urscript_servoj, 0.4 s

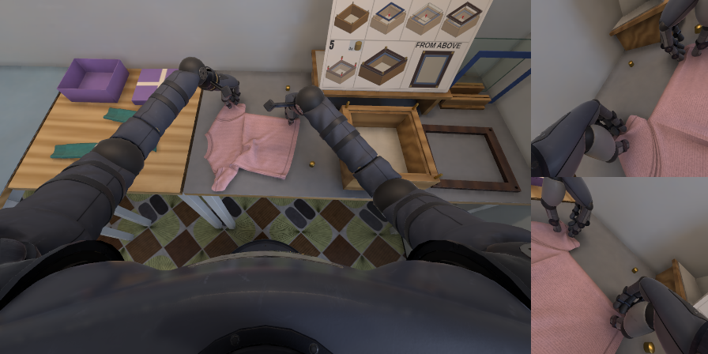R joints 32 14 -41 84 11 -69 33, 609 -87 799, 0 0 -100, 99 11 0, 11, tips 15 34 125, 21 61 126, 4 59 125, -13 62 123, -28 61 110. L joints 49 17 -45 55 52 -53 -18, 684 122 800, 0 0 -100, -79 61 0, 14, tips 15 -32 125, 21 -60 127, 4 -62 125, -13 -63 122, -29 -65 110. Torso joints 720. Base. Head 0 66. Camera 110 0 1408, 41 0 -91, 0 -100 0
servoj([0.5672, 0.2478, -0.7103, 1.4575, 0.1980, -1.2010, 0.5844]) # right
rq_move(227) # right
set_thumb([0.015, 0.034, 0.125]) # right
set_index([0.021, 0.061, 0.126]) # right
set_middle([0.004, 0.059, 0.125]) # right
set_ring([-0.013, 0.062, 0.123]) # right
set_little([-0.028, 0.061, 0.110]) # right
servoj([0.8489, 0.2917, -0.7800, 0.9660, 0.9162, -0.9179, -0.3203]) # left
rq_move(219) # left
set_thumb([0.015, -0.032, 0.125]) # left
set_index([0.021, -0.060, 0.127]) # left
set_middle([0.004, -0.062, 0.125]) # left
set_ring([-0.013, -0.063, 0.122]) # left
set_little([-0.029, -0.065, 0.110]) # left
set_torso([0.720])
set_base([0.000, 0.000, 0.0000])
set_head([-0.0012, 1.1510])

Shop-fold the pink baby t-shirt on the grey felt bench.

servoj([0.5764, 0.2414, -0.7095, 1.4397, 0.2009, -1.1941, 0.5795]) # right
rq_move(187) # right
set_thumb([0.015, 0.027, 0.124]) # right
set_index([0.021, 0.067, 0.126]) # right
set_middle([0.004, 0.067, 0.125]) # right
set_ring([-0.013, 0.067, 0.122]) # right
set_little([-0.027, 0.069, 0.109]) # right
servoj([0.8622, 0.2750, -0.7807, 0.9345, 0.9190, -0.9119, -0.3316]) # left
rq_move(175) # left
set_thumb([0.015, -0.024, 0.124]) # left
set_index([0.021, -0.069, 0.126]) # left
set_middle([0.004, -0.070, 0.125]) # left
set_ring([-0.013, -0.070, 0.122]) # left
set_little([-0.028, -0.072, 0.109]) # left
set_base([0.000, 0.000, 0.0002])
set_head([0.0007, 1.1504])
